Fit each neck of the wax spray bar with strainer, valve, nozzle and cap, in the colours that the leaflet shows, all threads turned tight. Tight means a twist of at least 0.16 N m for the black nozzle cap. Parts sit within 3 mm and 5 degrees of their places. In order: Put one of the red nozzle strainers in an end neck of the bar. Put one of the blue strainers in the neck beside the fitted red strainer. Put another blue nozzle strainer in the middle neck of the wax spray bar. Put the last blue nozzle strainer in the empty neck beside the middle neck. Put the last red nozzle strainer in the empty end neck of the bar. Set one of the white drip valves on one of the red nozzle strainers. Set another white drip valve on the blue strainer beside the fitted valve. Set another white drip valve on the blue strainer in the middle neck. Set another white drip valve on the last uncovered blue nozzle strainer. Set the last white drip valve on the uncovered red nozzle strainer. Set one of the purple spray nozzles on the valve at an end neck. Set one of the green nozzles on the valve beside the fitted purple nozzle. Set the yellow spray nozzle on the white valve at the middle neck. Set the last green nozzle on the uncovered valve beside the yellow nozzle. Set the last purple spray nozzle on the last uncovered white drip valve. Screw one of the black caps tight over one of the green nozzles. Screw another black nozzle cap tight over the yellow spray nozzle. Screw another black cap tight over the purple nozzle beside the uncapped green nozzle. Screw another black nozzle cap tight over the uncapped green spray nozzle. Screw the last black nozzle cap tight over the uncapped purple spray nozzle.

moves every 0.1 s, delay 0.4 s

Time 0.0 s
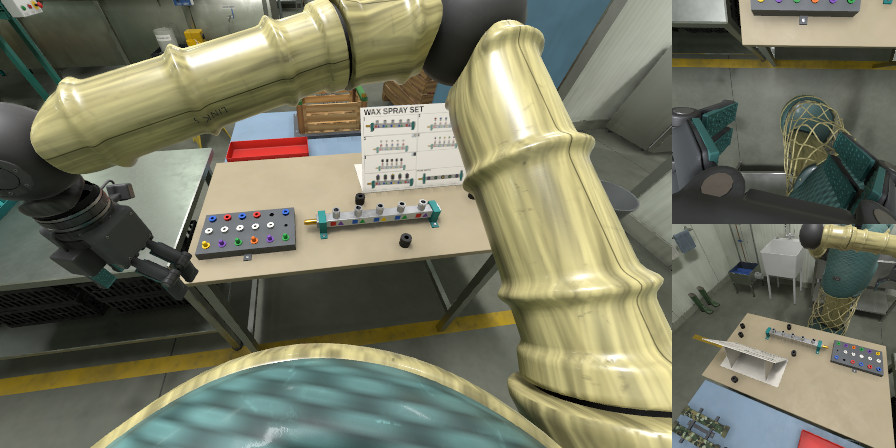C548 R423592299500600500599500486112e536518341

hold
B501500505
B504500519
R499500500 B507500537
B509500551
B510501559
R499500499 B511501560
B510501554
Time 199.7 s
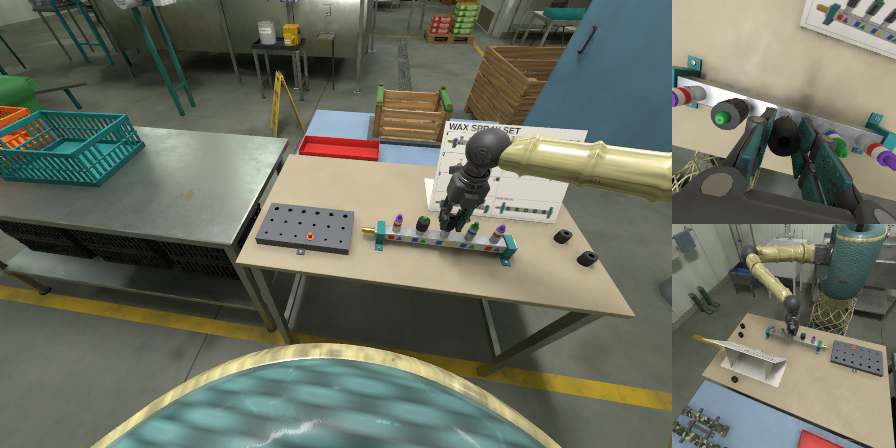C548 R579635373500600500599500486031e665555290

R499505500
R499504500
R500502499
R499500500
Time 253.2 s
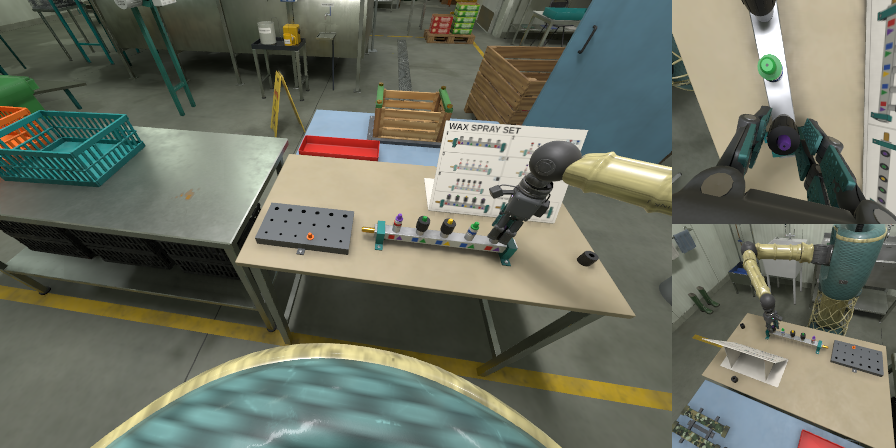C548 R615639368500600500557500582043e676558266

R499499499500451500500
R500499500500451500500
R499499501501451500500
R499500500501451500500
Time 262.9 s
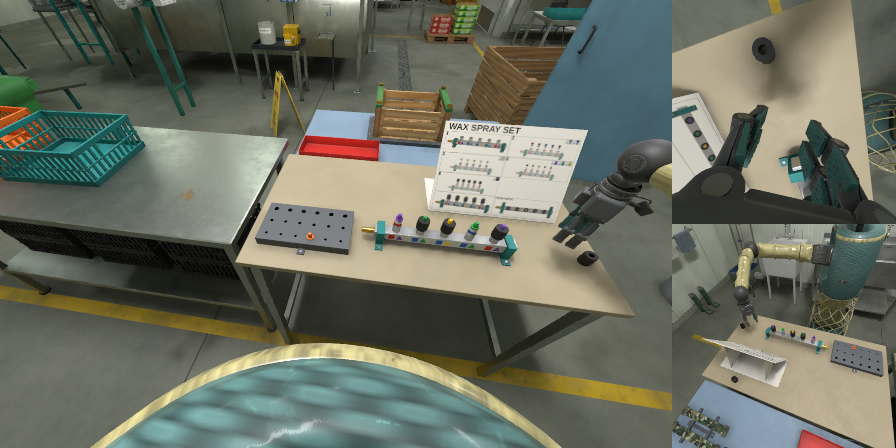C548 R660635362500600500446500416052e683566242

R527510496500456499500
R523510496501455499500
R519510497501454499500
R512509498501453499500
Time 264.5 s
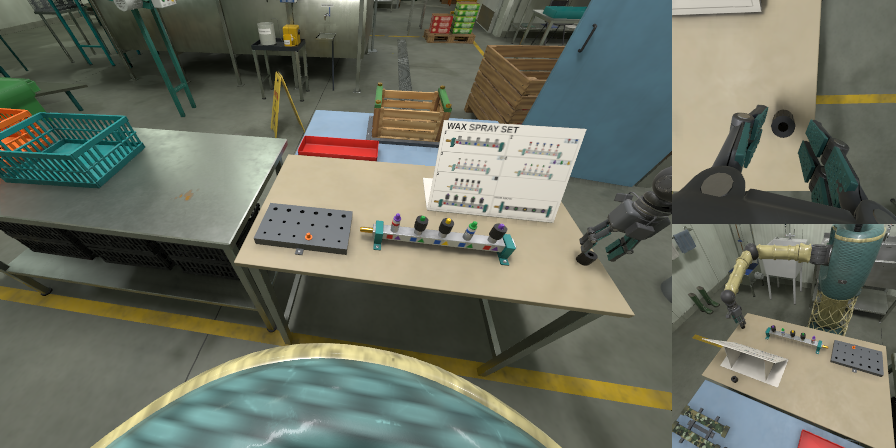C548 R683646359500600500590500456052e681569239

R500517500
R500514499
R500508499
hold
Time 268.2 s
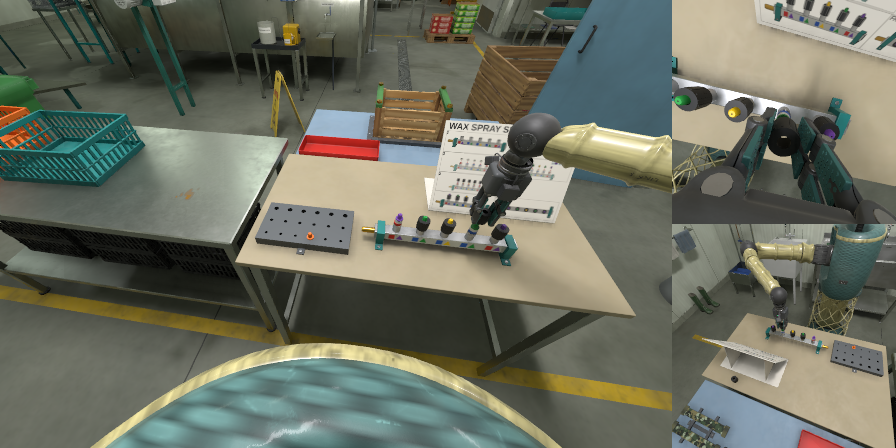C548 R597627370500600500598500482031e672553276

hold
hold
hold
R500500500
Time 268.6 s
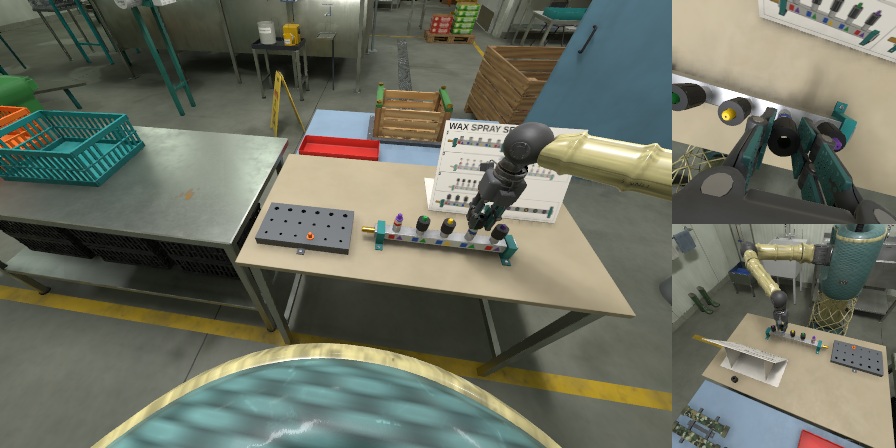C548 R597630370500600500599500486031e672554276

R500502499
R499503499
R499504500
R499505500
R500505500
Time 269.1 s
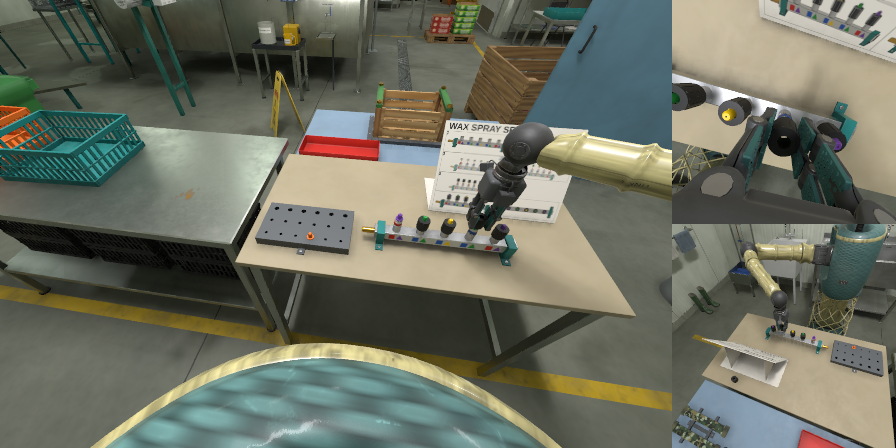C548 R597630370500600500599500486031e672554277

R500504500
R499504500
R499505500
R499505500
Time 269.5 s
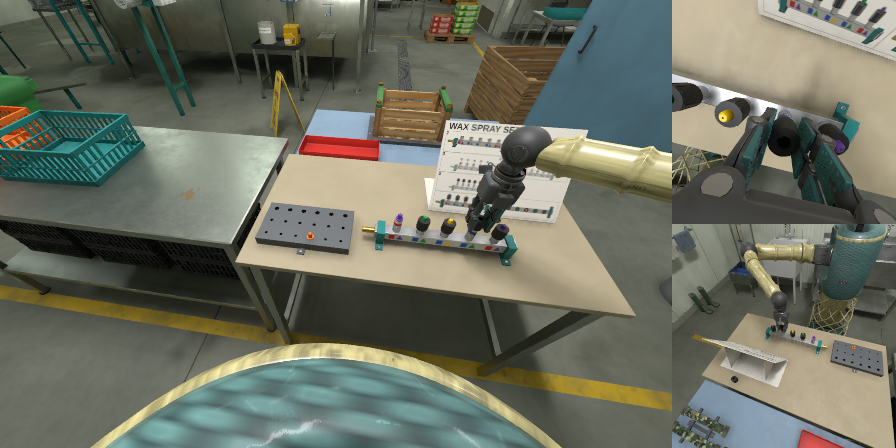C548 R597633370500600500599500486031e672555277

R500505500
R500505500
R500505500
R499505500
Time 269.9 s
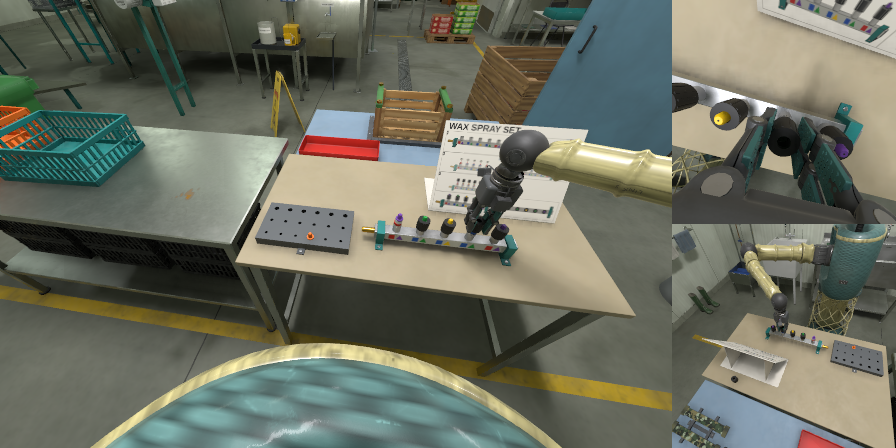C548 R597635370500600500599500486031e672556277

R499504500
R499500500
hold
hold
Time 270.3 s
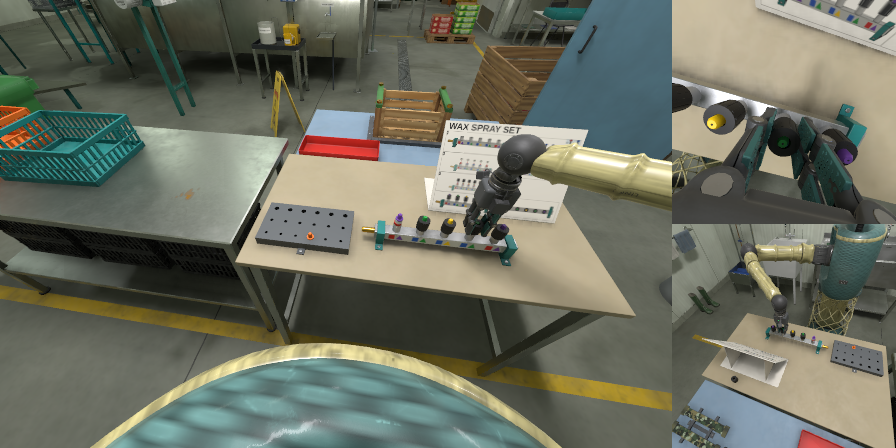C548 R597637370500600500599500486031e672556278

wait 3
R500500499500503500500
R500500499500521500500
R500501499500541500500
R500501500500549500500
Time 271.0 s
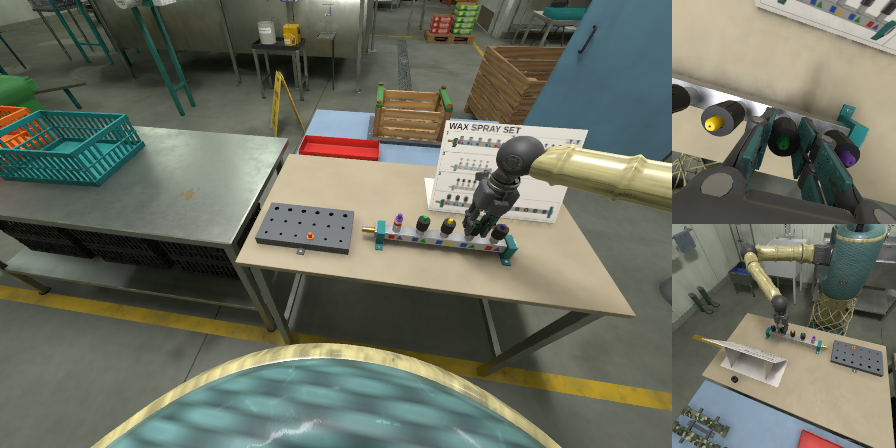C548 R597638370500600500599500486031e672556278

R500501500500550500500e500501500
R500501500500550500500
R500501500499550501500
R500501500499551501500
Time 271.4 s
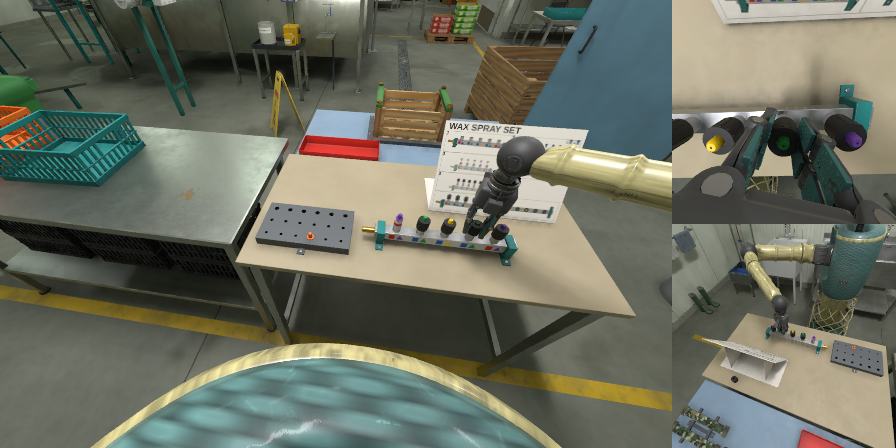C548 R597638370500600500579500439031e672555278

R500501499500551500500e499500501
R500501499499550500500
R500501500499550500500
R500501500499551500500
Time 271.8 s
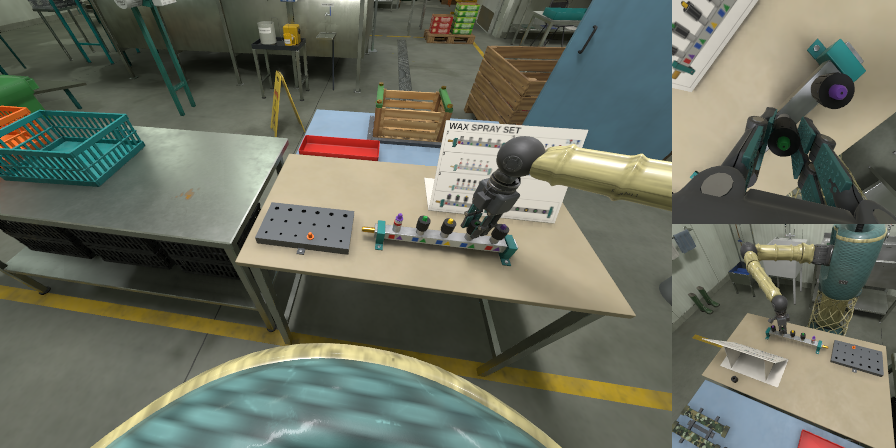C548 R597638370500600500514500401031e671554278

R500501500499551500500e501500499
R500501500499550500500
R500501500499550501500
R500501500499551501500
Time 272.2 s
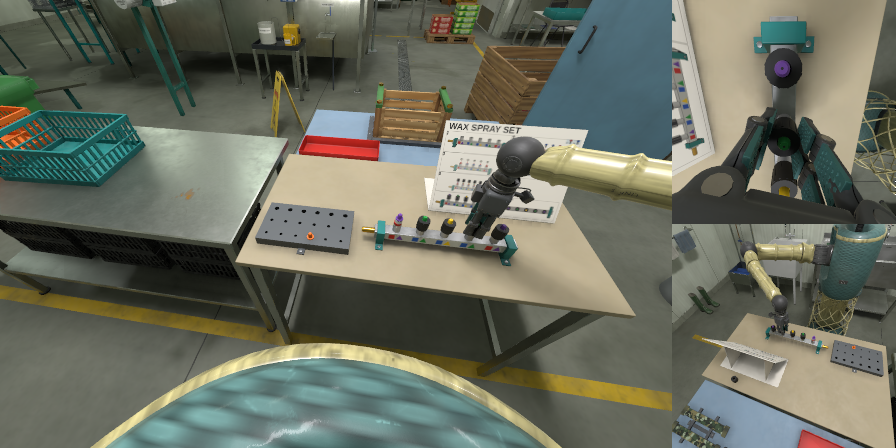C548 R597638370500600501441501420031e671553278

R500501500499551501500e500500500
R500501500499550501500
R500501500499550501500
R500501500499551502500
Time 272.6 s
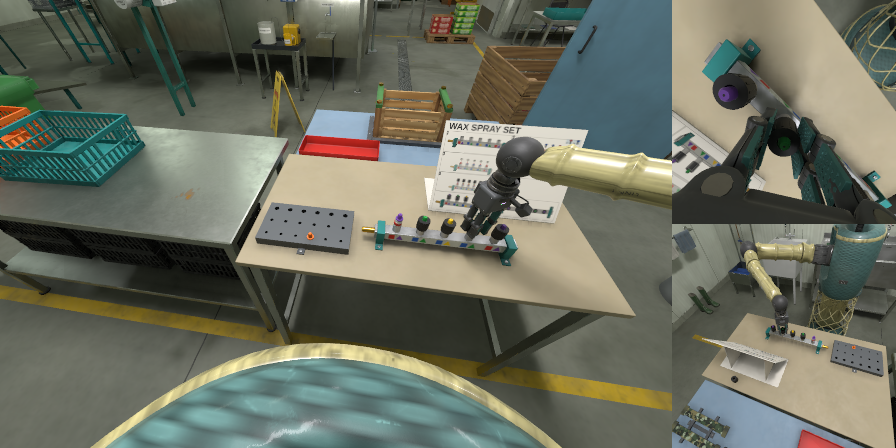C548 R597638370501600501401501484031e671552278

R500501500499551502500e500501500
R500501500499550501500
R500501500500550501500
R500501500500551501500e501500498
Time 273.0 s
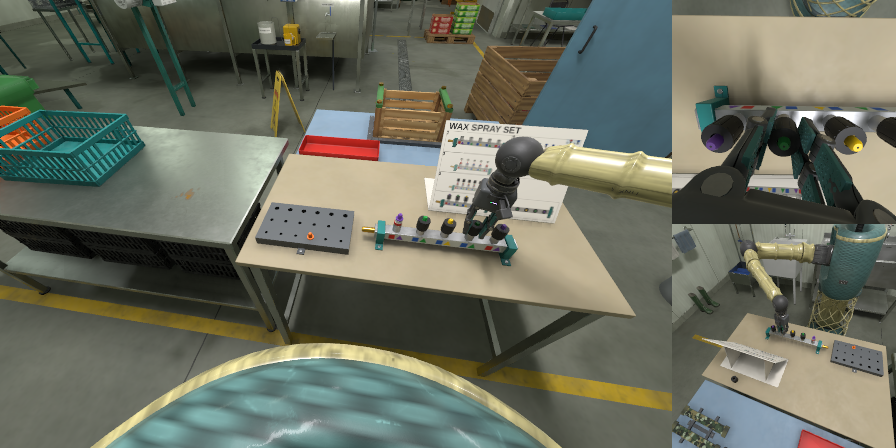C548 R597638370501600500418501558031e671551278

R500501499500551501500
R500501499500550501500
R500501500500547501500
R500501500500529501500
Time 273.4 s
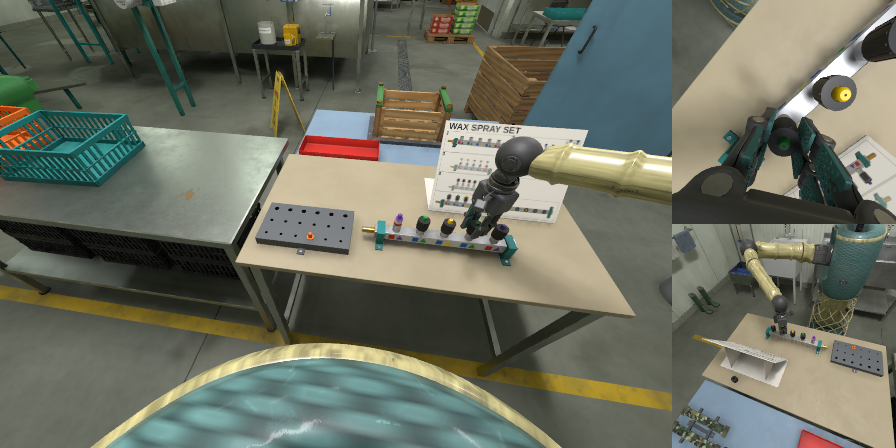C548 R597638370501600500482500598031e670550279

R500501500500510500500
hold
hold
R500500500500500500500
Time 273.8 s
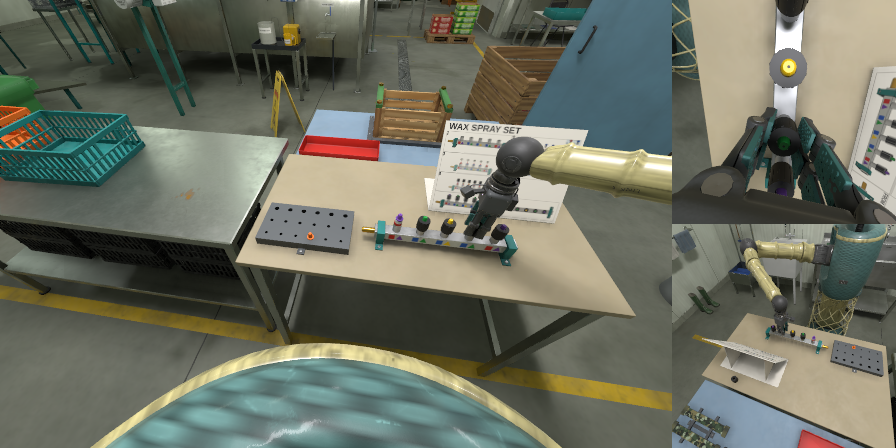C548 R597638370500600500544500590030e670549279

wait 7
R500500500500500500512
hold
hold
hold
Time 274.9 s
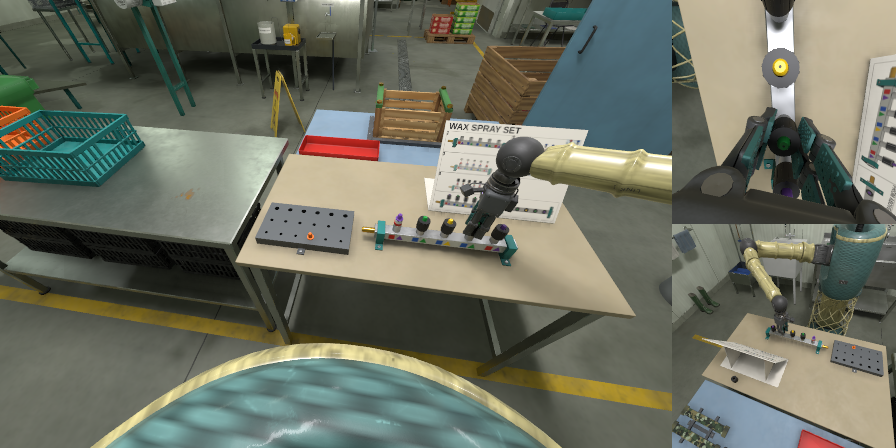C548 R597638370500600500546500589030e670549278

hold
R499499500500488500500
R499500500500470500500
R499501499501458500500
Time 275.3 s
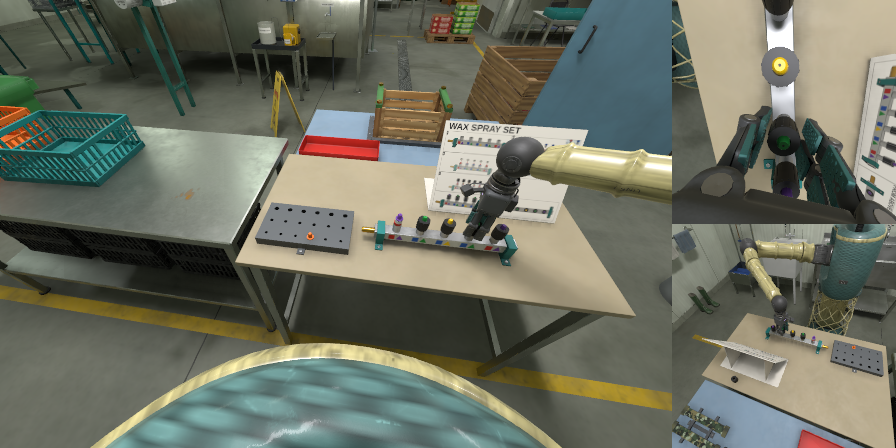C548 R597638370500600500546500589043e670549278

R499500499501453500500
R499500500500451500500e502505499
R499500500500451500500
R500500500501451500500
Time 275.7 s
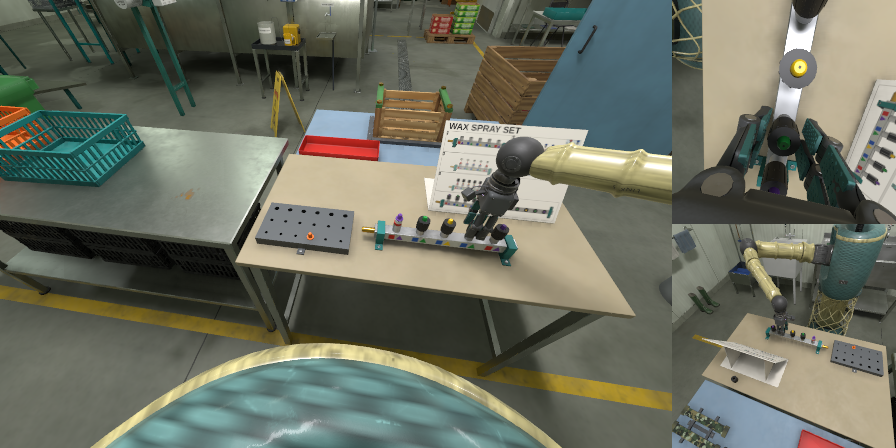C548 R597638370500600500508500600043e670549278

R500499500501450500500
R499499500501450500500
R499499500501450500500e500505501
R500500500500451499500
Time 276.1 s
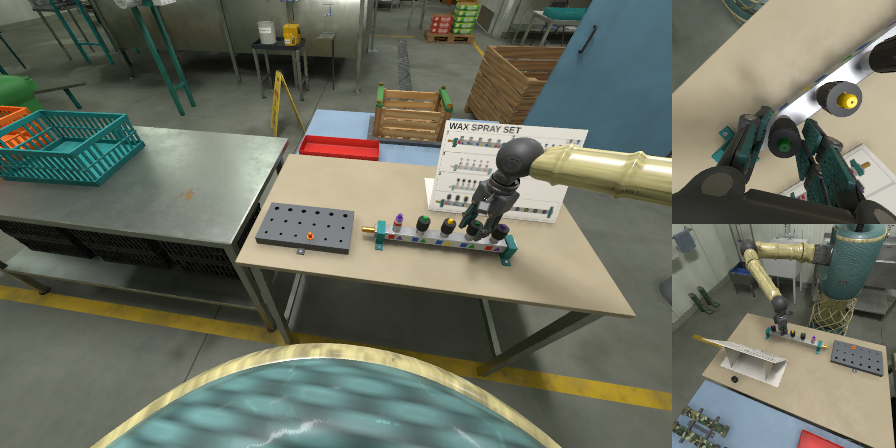C548 R597638370500600500438500578043e670551278

R500501499500451499500
R499500500501450500500
R499499500501450500500e502505498
R500499500500450500500
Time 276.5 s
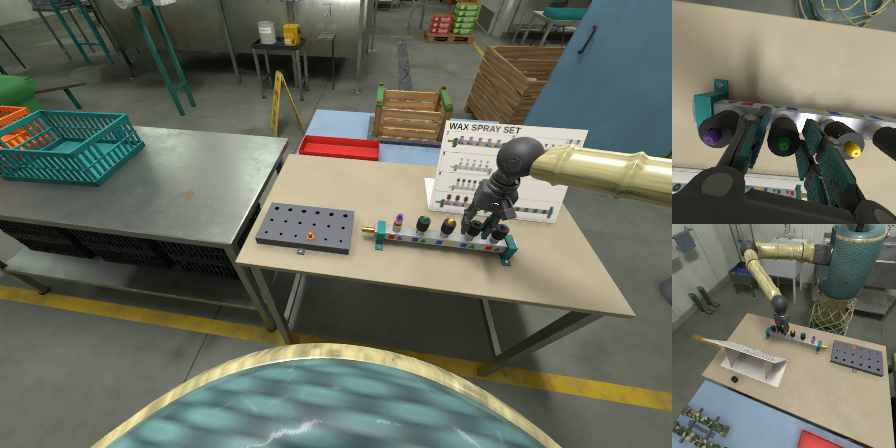C548 R597638370500600500401500513043e671552278

R500500500500450500500
R499500500501451500500
R499500500501451500500
R500499500500450500500e501505500
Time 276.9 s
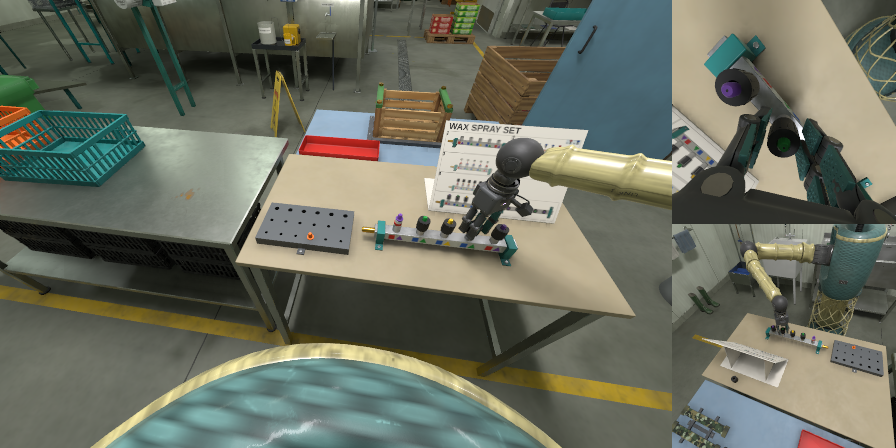C548 R597638370500600500420500440043e671553278

R500500500500450500500
R500500500501451500500
R499499499501451500500
R499499499501450499500
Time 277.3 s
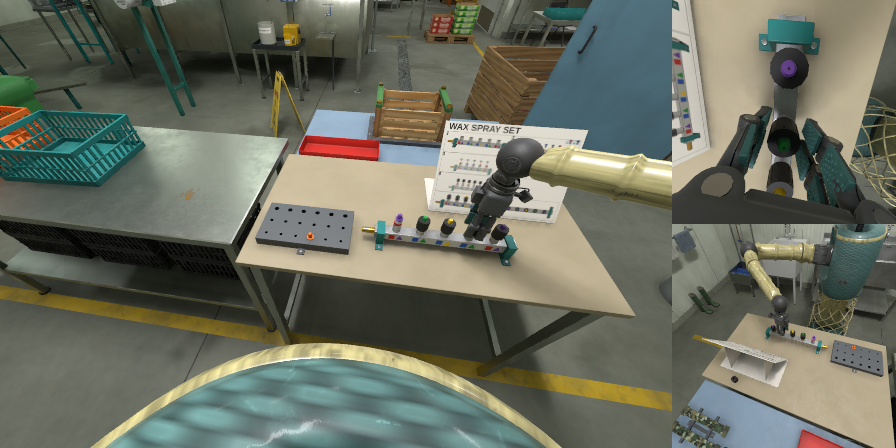C548 R597638370500600500483500401043e671554278

R499500500501450499500e501503499
R499500500500458500500
R500500500500478500500
R499499500500494500500
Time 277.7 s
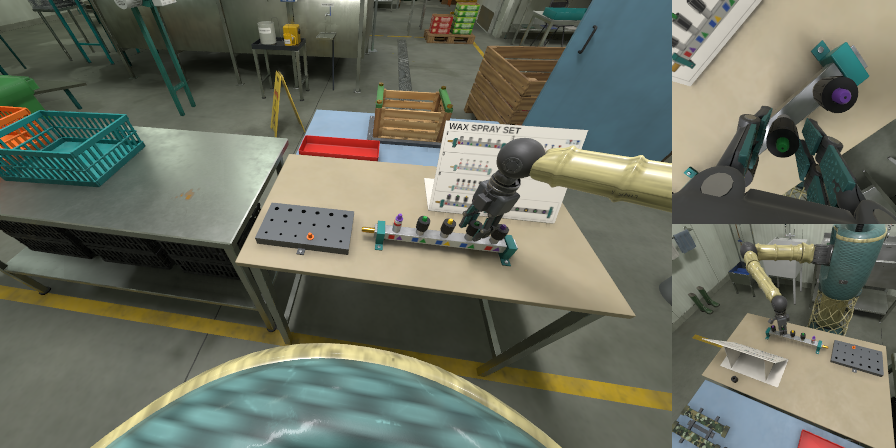C548 R597639370500600501556500417043e672555277

hold
R499499500500500500477
R500500500
hold
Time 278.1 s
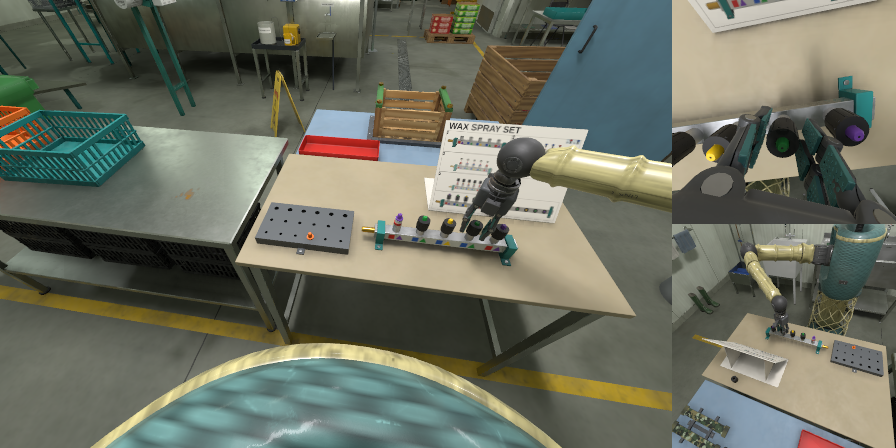C548 R597638370500600500583501445043e672555277

hold
R500500500500508500500
R500500500500528500500
R500500500500544500500
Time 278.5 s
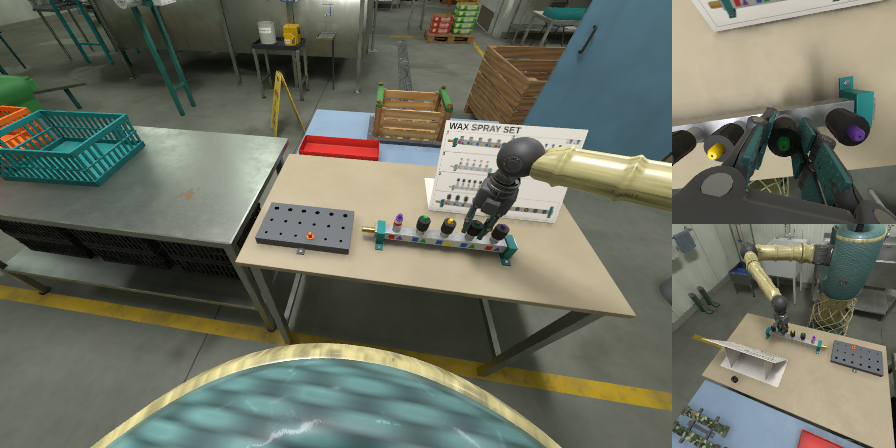C548 R597638370500600500583500445030e672555277

R500500500499549500500e501500499
R500500500499550500500
R500500500499550500500
R500500500499550500500
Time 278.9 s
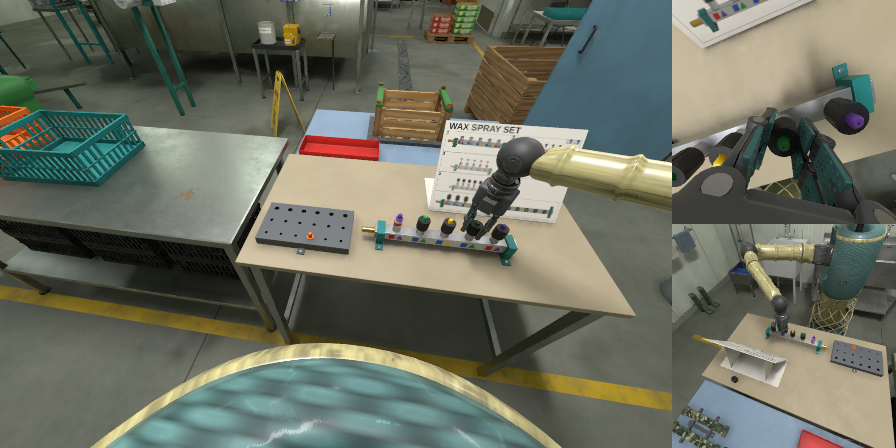C548 R597638370500600500557500418030e671554278

R500500500499550500500e501500499
R500500499499550500500
R500500499499550500500
R500500499499550501500
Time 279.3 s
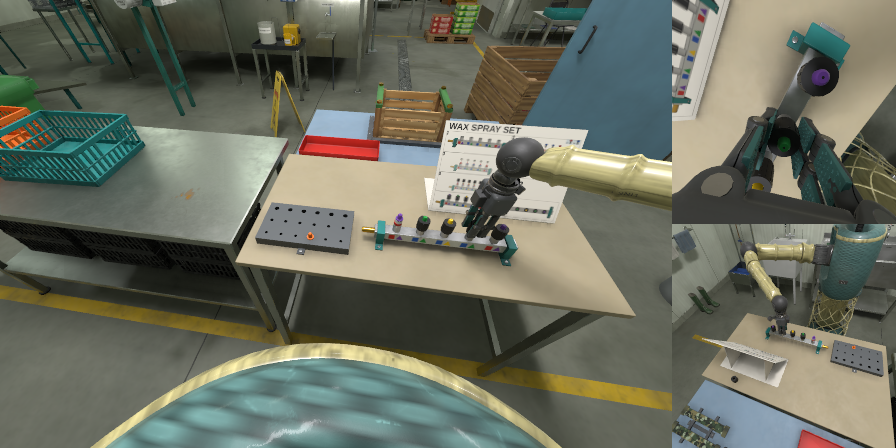C548 R597638370500600500484501401030e671553278

R500500499499550501500e500500500
R500500499499549501500
R500500499499550501500
R500500499499550501500
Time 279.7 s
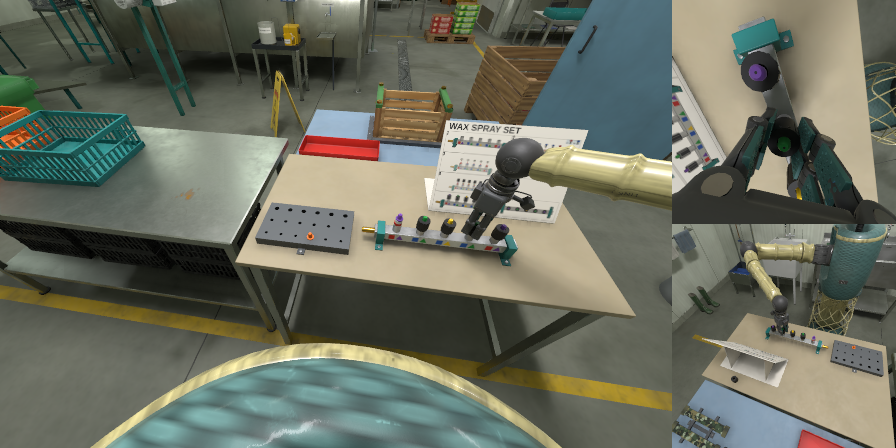C548 R597639370501600501420501440030e671553278

R500500500499549502500e500499499
R500500499499550502500
R500500499499550502500e500502500
R500500499499550502500
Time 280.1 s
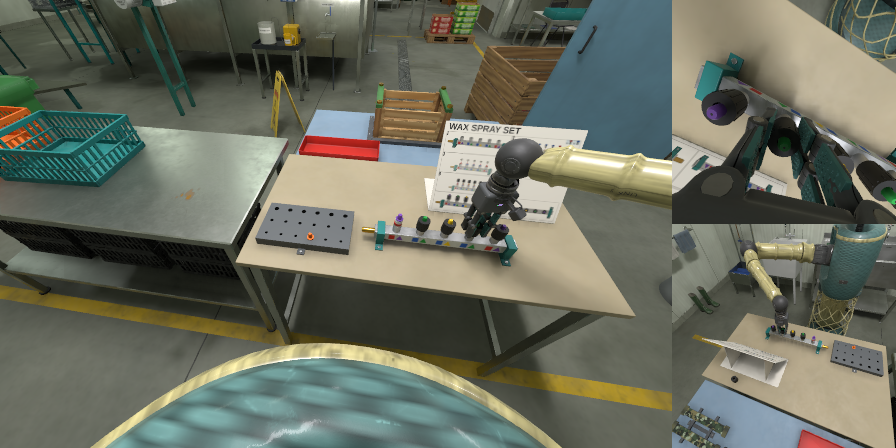C548 R597639370501600501401501512030e671552278

R500500499499550502500
R500500499500550502500
R499500499500550501500e501500498
R499500500500550501500
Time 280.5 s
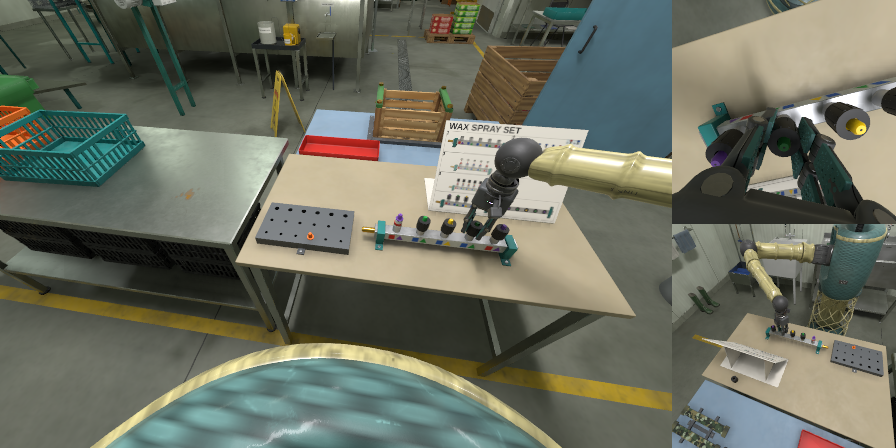C548 R597639370501600500437501578030e670551279

R499500500500549501500
R499500500500542501500
R500500499500523501500
hold
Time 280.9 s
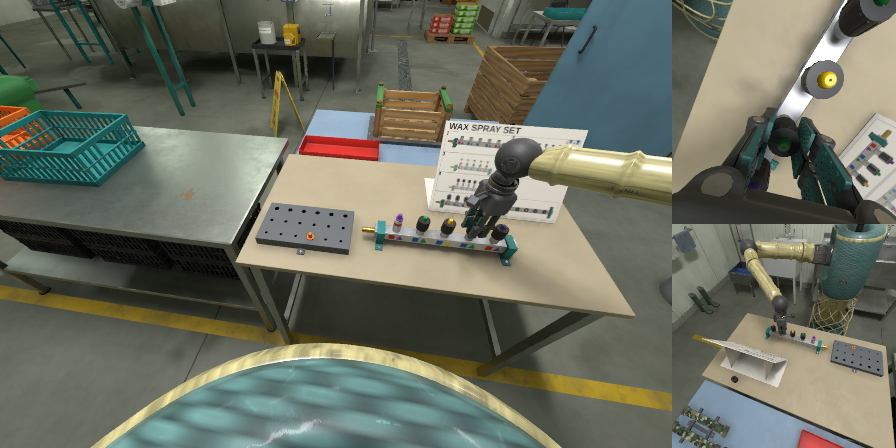C548 R597639370501600500509500600030e670550279

hold
R499500500500499501513
hold
hold
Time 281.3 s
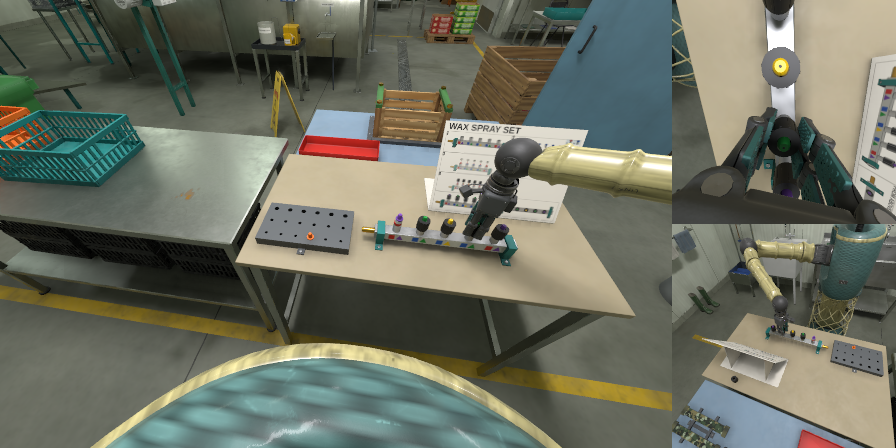C548 R597639370501600500546500589030e670548279

hold
R500500500500499501500
R500500500500483500500
R500499500501463500500e502505498
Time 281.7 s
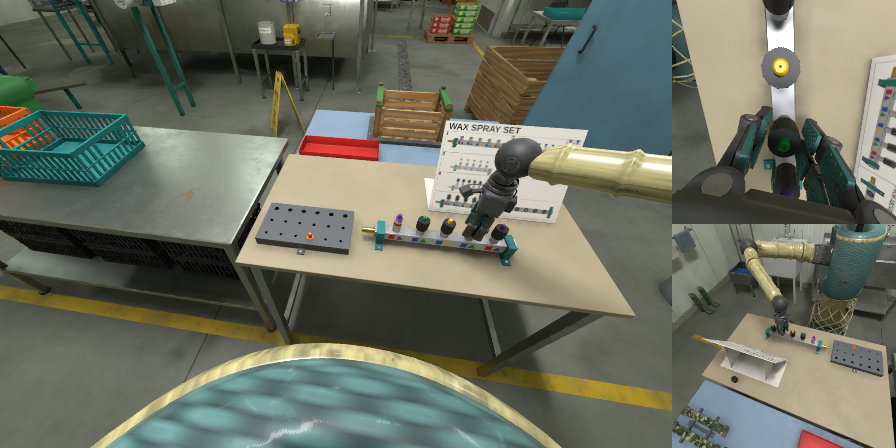C548 R597639370500600500545500589043e670549279

R499499500501452500500
R499500499501450500500
R499500500500450500500
R499499500500450499500e501504500
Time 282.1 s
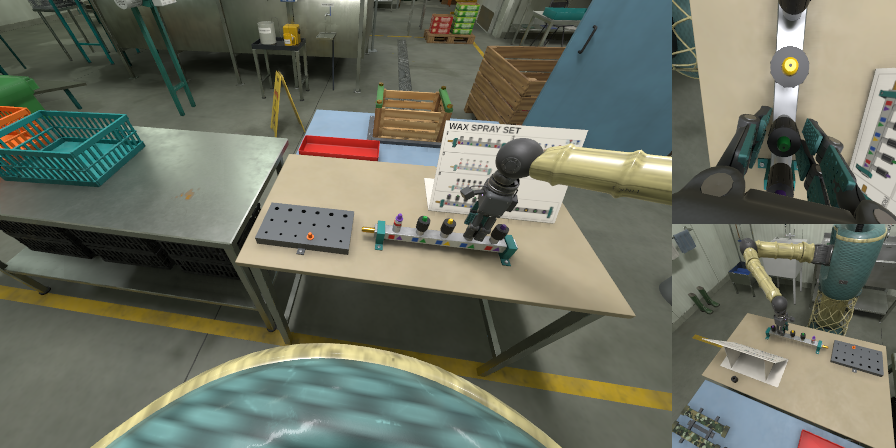C548 R597639370500600500519500598043e670550278

R499499500501451500500
R500500500501451500500
R500500500501450500500
R499500500500450500500
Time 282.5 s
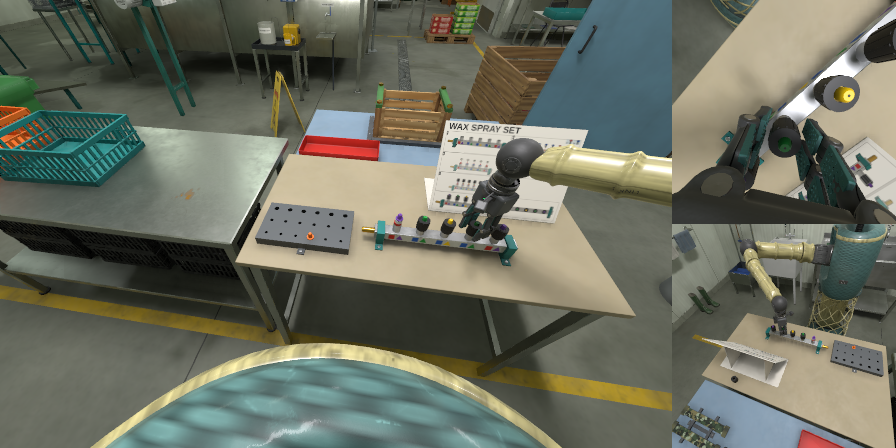C548 R597639370500600500445500584043e670551278

R499499500500450499500e502504499
R499499500501450500500
R500500499501450500500
R500500500501450500500
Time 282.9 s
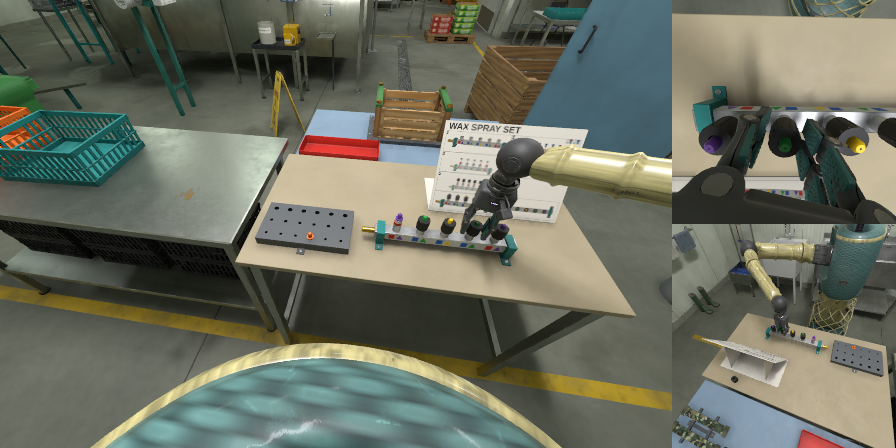C548 R597639370500600500403500523043e671551278

R499500500500451500500
R499499500500451499500
R500499500501450500500e501504499
R500500500501450500500
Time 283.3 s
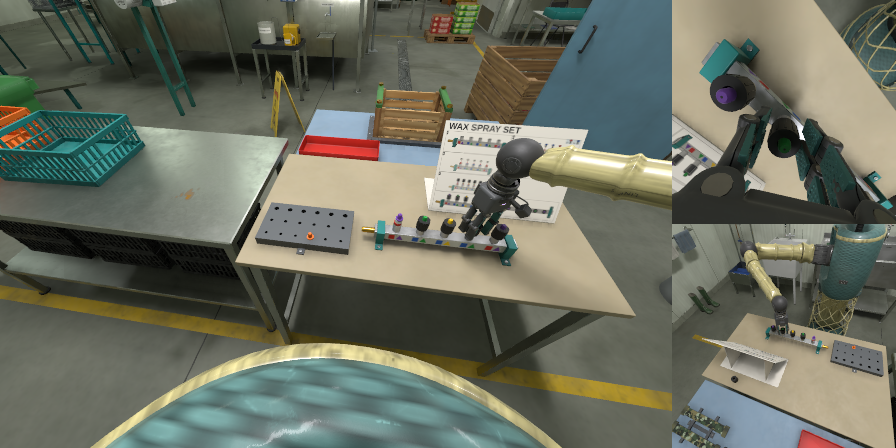C548 R597639370500600500414500448043e671553278

R500500500500450500500
R499500500500450500500
R499500500501451500500e502505498
R499499499501451500500
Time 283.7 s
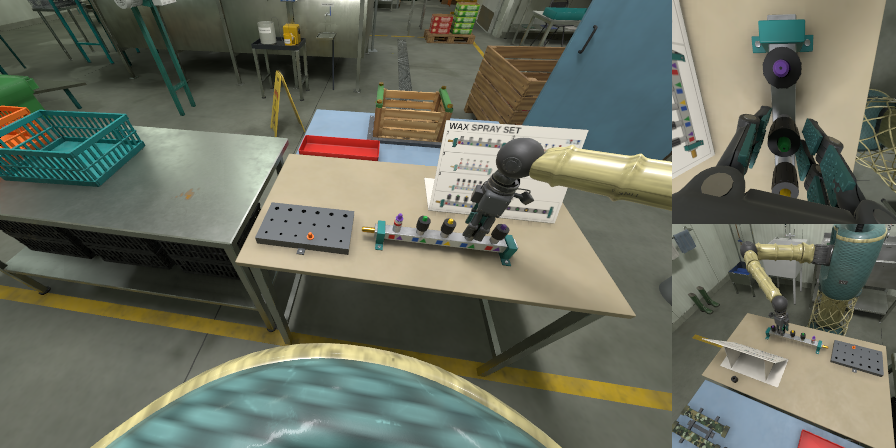C548 R597639370500600500474500403043e671554278

R500499500501450500500
R499500500500451499500
R499500500500467499500
hold
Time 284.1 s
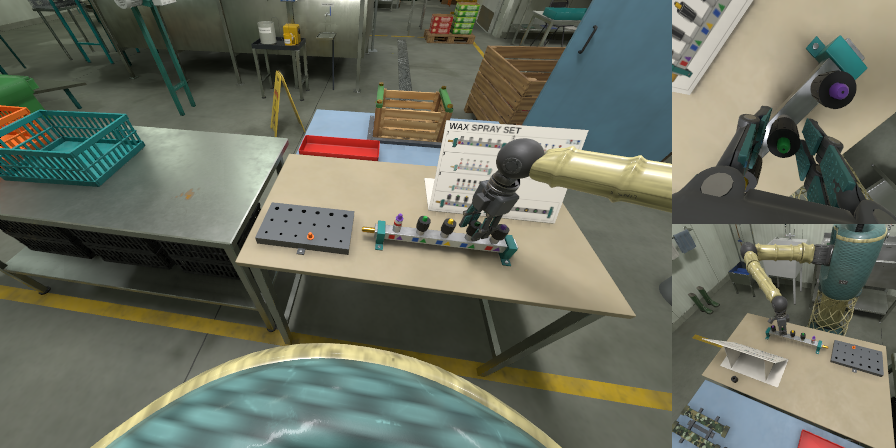C548 R597639370499600500548501412043e672555277

R500499499500498500500
R500500500500500500477
R499500500
hold
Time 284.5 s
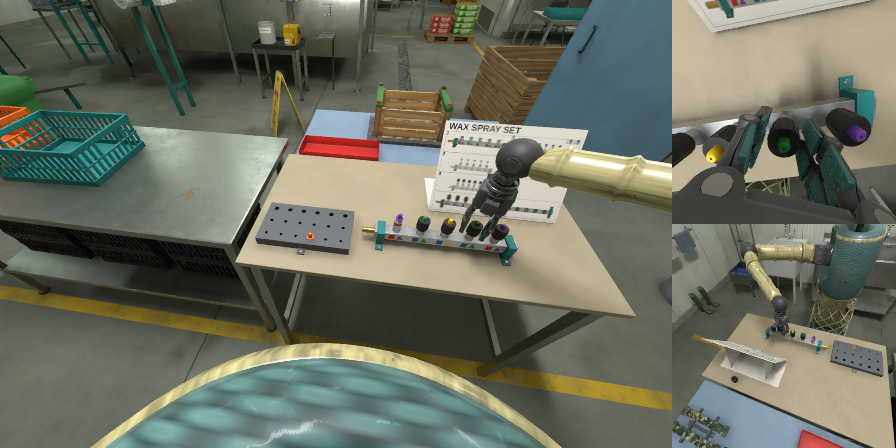C548 R597639370500600500584500445043e672555278

hold
R500499499500502500500
R500499500500517500500e501503499
R500499500500537500500
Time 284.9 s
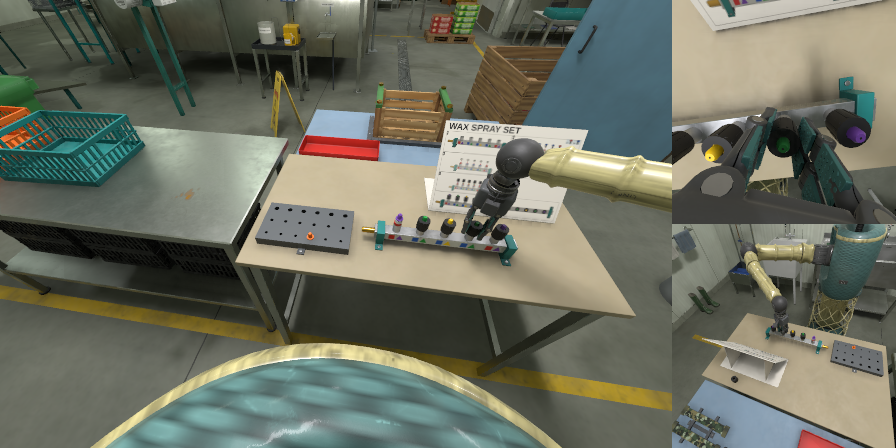C548 R597639370500600500584500445030e671555278

R500499500499548500500
R500499500499550500500
R500499500499550500500e500499500
R500499500499550500500
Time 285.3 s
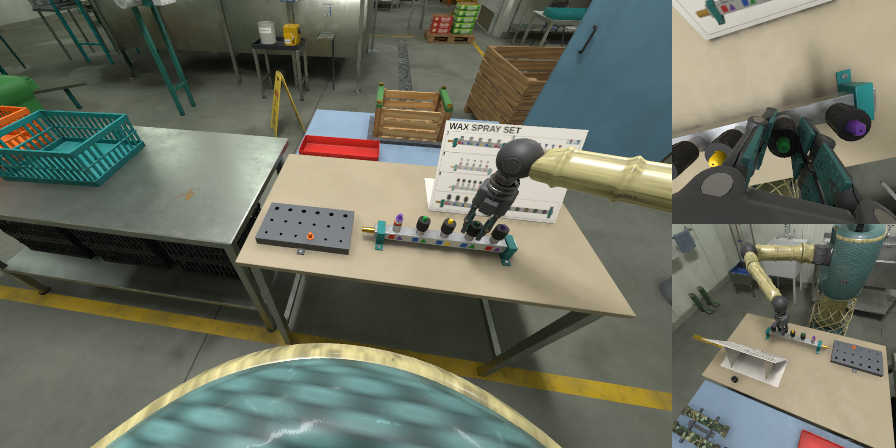C548 R597639370500600500565500424030e672555278

R500499500499550501500
R500499500499550501500
R500499500499550501500e500500500
R500499500499550501500
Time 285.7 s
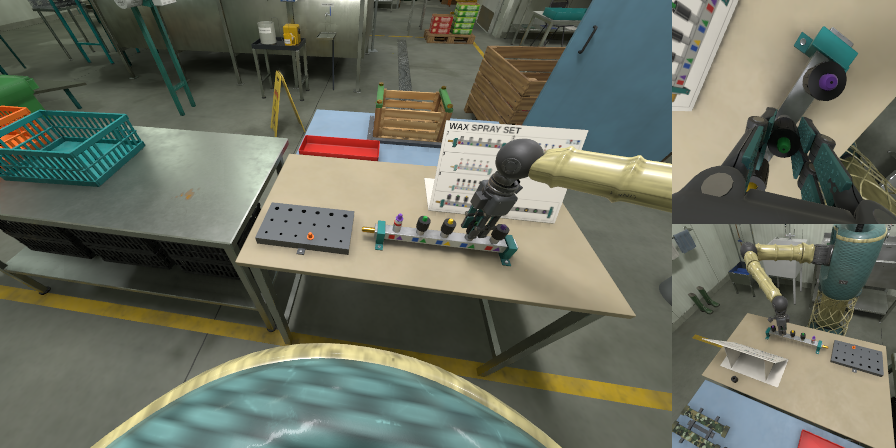C548 R597639370500600501495501400030e671554278

R500499500499550501500
R500499500499550501500
R500499500499550501500e500500500
R500500500499550501500
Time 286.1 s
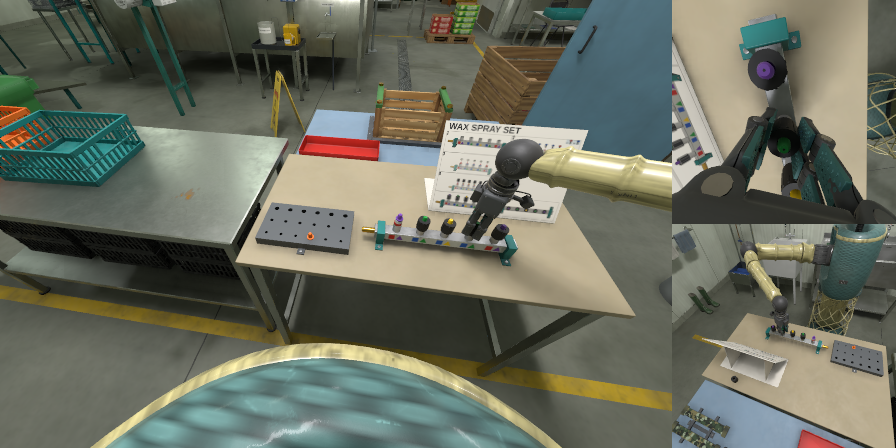C548 R597639370501600501427501432030e671554278

R500500500499550501500
R500500500499550502500
R500500500500550501500e501500498
R500500500500550501500
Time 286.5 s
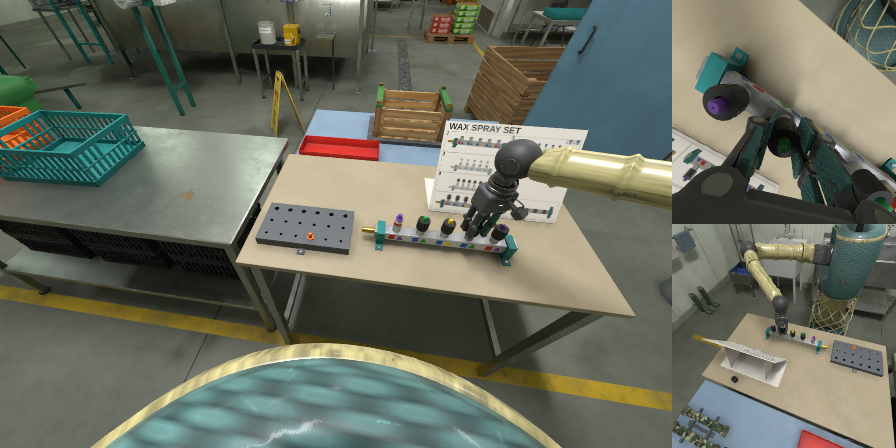C548 R597639370501600500400501502030e671552278

R500500500500550501500
R500499500500549501500
R500499500500549501500e500499499
R500499500500550501500
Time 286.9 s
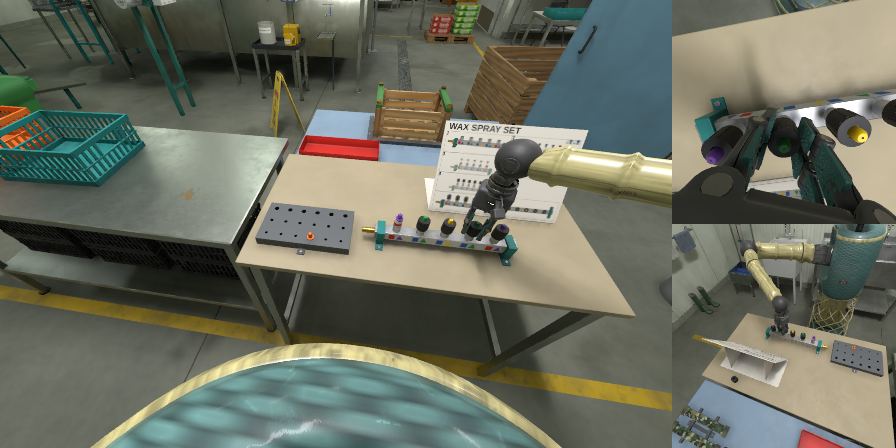C548 R597639370501600500430501571030e670551279

R500500500500550500500
R500500500499549500500e500499500
R500500500499533500500
R500499500500512500500
